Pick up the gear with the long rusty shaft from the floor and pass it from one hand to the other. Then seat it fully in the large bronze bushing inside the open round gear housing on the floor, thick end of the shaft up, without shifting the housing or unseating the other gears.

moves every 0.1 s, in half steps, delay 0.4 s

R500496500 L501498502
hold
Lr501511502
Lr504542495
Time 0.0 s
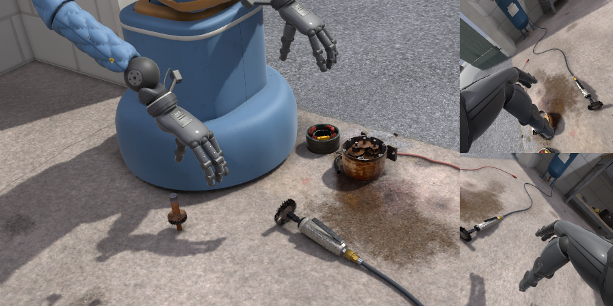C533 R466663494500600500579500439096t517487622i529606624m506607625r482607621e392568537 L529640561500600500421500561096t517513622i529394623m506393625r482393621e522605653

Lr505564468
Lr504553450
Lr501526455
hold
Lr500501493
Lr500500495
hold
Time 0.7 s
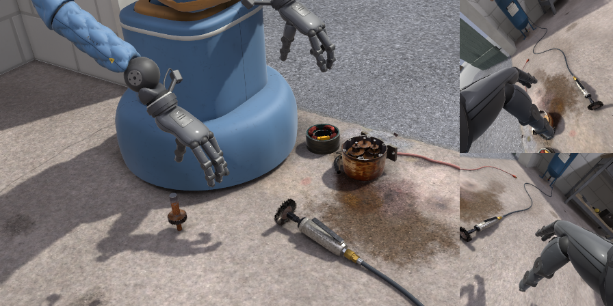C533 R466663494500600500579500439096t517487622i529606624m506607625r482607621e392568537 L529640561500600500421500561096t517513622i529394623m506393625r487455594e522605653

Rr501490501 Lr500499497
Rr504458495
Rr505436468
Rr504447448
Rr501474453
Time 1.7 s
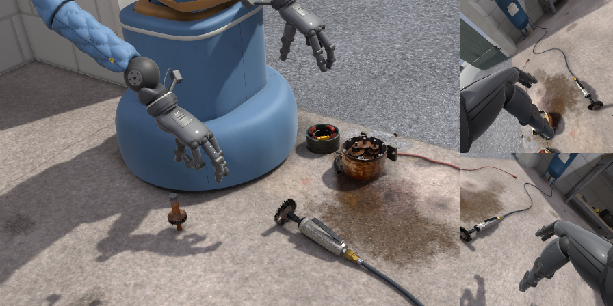C533 R466663494500600500579500439096t517487622i529606624m506607625r487540575e392568537 L529640561500600500421500561096t517513622i529394623m506393625r487460567e522605653

R483522507506520487500t500512502i499489501m500488500 L531542513500478500500t500488502i499511501m500512500e539502498
R476530510508526485500t500511500i499488500m500488500 L538550515500472500500t500489500i499512500m500512500e542502493
R471534514507530483500t500510500i499488500m500488500 L538548513500468500500t500490500i499512500m500512500e536500488
R469534516507532483500t500509500i499489500m500488500 L533544512500466500500t500491500i499511500m500512500e526498483
R469534520507532483500t500511500i499489500m500488500 L529538512498464501500t500489500i499511500m500512500e519496479
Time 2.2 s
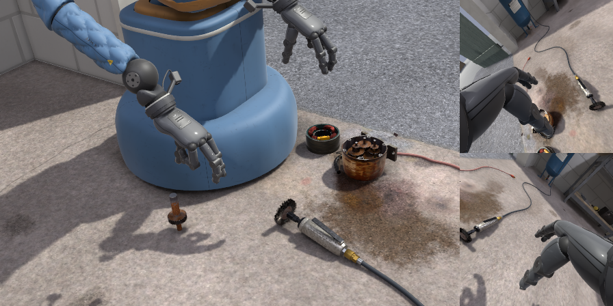C533 R465665494503600502577499436092t517492623i528600625m506602625r487540567e392569539 L531643561500600500418500557092t517508623i528400625m506399625r487460567e524605653

R467536523507532483500t500510500i500495500m500495500 L526534510498466501500t500490500i499512500m500512500e516496478
R465534528508532485500t500509500i500495500m500495500 L524530509500466500500t500491500i499512500m500512500e513496475
R464534531506534486500t500502500i500497500m500497500 L522530510500466500500t500491500i499505500m500505500e512494471
R463534535504534486500t501515498i499489499m500489498r500500498 L521528508500466500500t500491500i500504500m500505500e512494471
R462534539504532486500t500501500i500499500m500498500r500501500 L521526508500466500500t500491499i499506499m500506499r500500499e511492467
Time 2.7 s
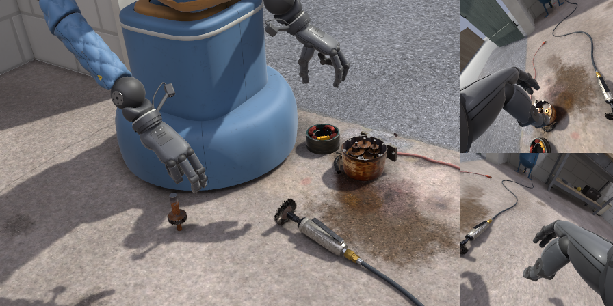C533 R458674498520598506555494417058t517508624i527582625m506583625r487540567e393576552 L541656565500600500404500529058t517492624i527418625m506417625r487460567e533605650

R460534546506534487500t500512498i500495499m500494499r500500499 L518520505500470500500t500499500i500502500m500503500r500500499e511492469
R461530550505534488500t499494500i500504500m500504501r500500501 L513516506500476500500t500496499i500503499m500502499e513492475
R461530556505534488500i500503500 L508510506500482500500t499500500i500498500m500498500r500500501e515494481
R461530561505534490500 L505504503500490500500t500499500m500499500r500500501e512494486
R461530567504536492500 L504502501500496500500e509496489
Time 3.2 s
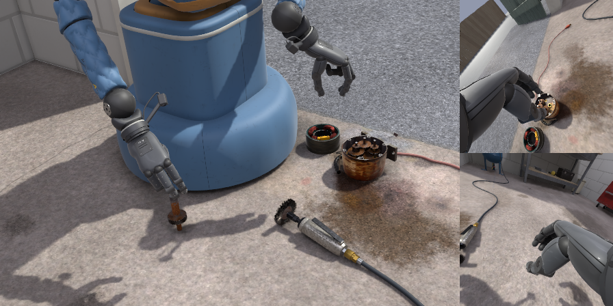C533 R449685507535594503526494404034t518522623i526572624m506573624r487540566e398582567 L547665567500600500400500497032t517478624i526430625m506429625r487460567e536603643

R462528573502536493500 L503500501500498500500e510496493
R468524571502532493500 Le513498494
R475516558503526495500
R482510543503518497500
R488506529501510497500
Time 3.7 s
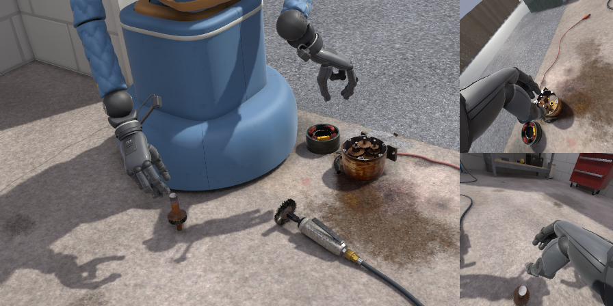C533 R437694525545589493489498401043t516517623i526577625m506577625r487540567e407586586 L549668568500600500402500482030t517476624i526430624m506430624r487460567e540602638

R494502514500506500500 Le507498496
R498500507
hold
hold
hold
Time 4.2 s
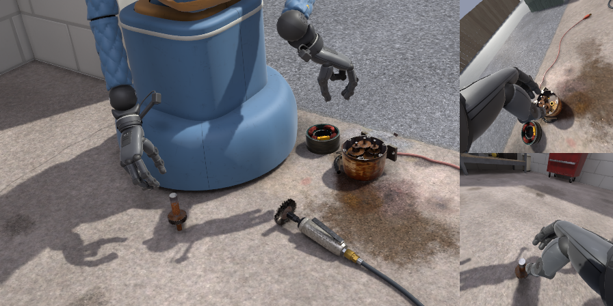C533 R432698537546587486471500404044t516517623i526577625m506577625r487540567e410586592 L550668568500600500402500482030t517476624i526430624m506430624r487460567e541602638

hold
hold
R500496500 L501496502
R501494502
L498496501
L498496501
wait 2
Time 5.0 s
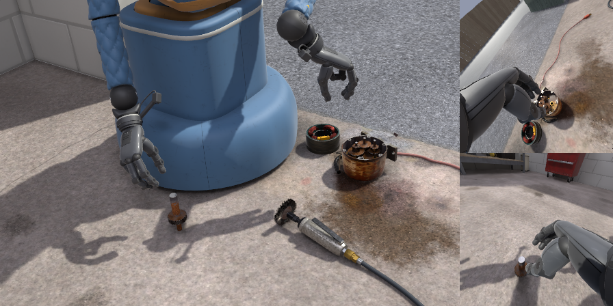C533 R432698537546588485470500405044t516517623i526577625m506577625r487540567e411586592 L550668568500600500402500482030t517476624i526430624m506430624r487460567e542602638

R498500501 L500500500e515498493
R498504501 L500504500e537496484
R498510501e503510495 L501510502e550498478
R500514500e503514495 L499514503e553500475
R500516500e505516494 L499516503e543504476
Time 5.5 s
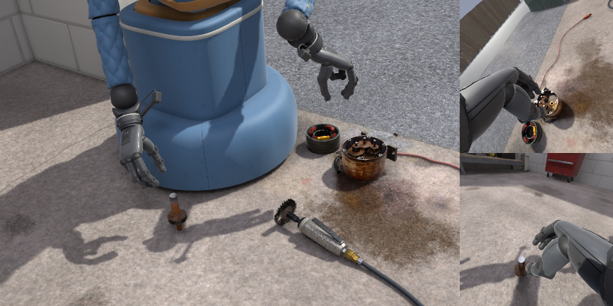C533 R432698538546588485470500405044t516517623i526577625m506577625r487540567e411586593 L549668568500600500402500482030t517476624i526430624m506430624r487460567e542602638

R500514500e505516494 L501514502e525510486
R501512502e503514497 L501510502e511514494
R502508499e503510497 L500506500e503510497
hold
L500496500
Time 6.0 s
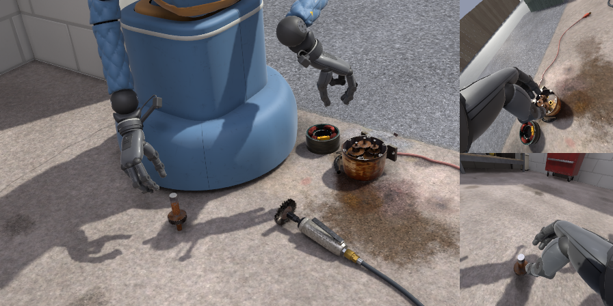C533 R432703538546588486470500405044t516517623i526577625m506577625r487540567e412590591 L549673568500600500402500482030t517476624i526430624m506430624r487460567e554602632

hold
hold
R502500499t500501500m500499500
R508514498t500506500i500495500m500495500
R516532497499500498500
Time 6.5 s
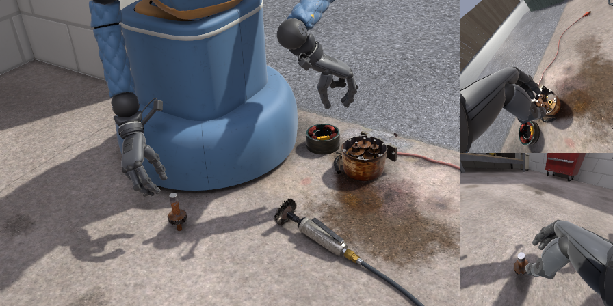C533 R432704537546588485470500405044t516517623i526577625m506577625r487540567e412591591 L549673568500600500402500482030t517476624i526430624m506430624r487460567e555604632

R523552495m500496500
R529560491t501503500 L500498500
R527552491t501511498i500495499m500494498r500500498
R519536494t500501500i500499500m500498500r500500499
R511522496t500498500m500501500r500500501
R506512498m500503501r500500501
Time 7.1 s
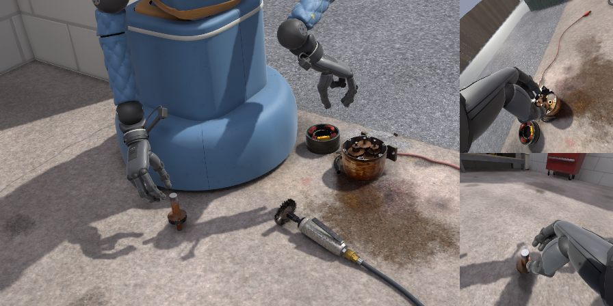C533 R436713536547587485470500405033t517522623i526572624m506572625r487540567e421601581 L549673568500600500402500482030t517476624i526430624m506430624r487460567e555604632

R503506501
hold
R500500500
hold
hold
